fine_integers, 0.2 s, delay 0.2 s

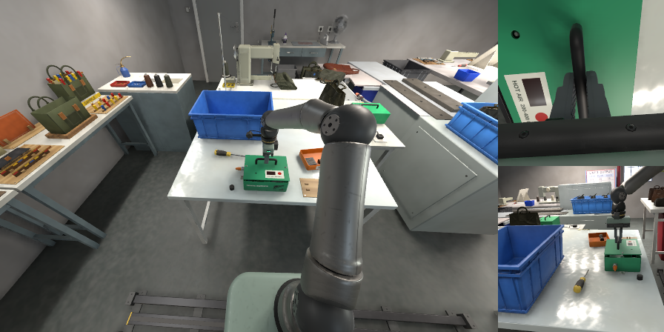R 613 79 123, 0 0 -100, 100 -2 0, 11. Base. Camera 13 152 703, 69 2 -72, 2 -100 0
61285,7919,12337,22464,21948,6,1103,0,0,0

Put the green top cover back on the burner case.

61460,7996,12017,22460,21963,-5,1,0,1,0
